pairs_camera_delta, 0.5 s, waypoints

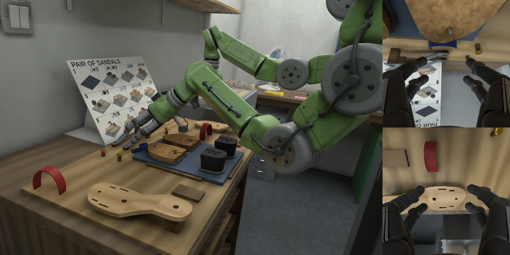R 62 -80 1012, -7 94 33, -91 -20 36, 73, tips 19 -45 146, 18 44 146, -18 44 146, -18 -45 147. L -159 11 792, -72 56 40, -32 25 -92, 66, tips 18 41 147, 18 -41 147, -18 -41 147, -18 41 147. Base. Camera 365, 7 -94 -33

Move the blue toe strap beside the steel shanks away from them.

R: position x=+1 y=+0 z=-1 grip=-1 thumb thumb_x=+0 thumb_y=+0 thumb_z=+0 index index_x=+0 index_y=+0 index_z=+0 middle middle_x=+0 middle_y=+1 middle_z=+0 ring ring_x=+0 ring_y=+0 ring_z=+0 | L: position x=+1 y=+0 z=+6 rotation rx=+0.1 ry=-0.2 rz=-0.1 grip=+1 thumb thumb_x=+0 thumb_y=+0 thumb_z=+0 middle middle_x=+0 middle_y=+0 middle_z=+0 ring ring_x=+0 ring_y=+0 ring_z=+0
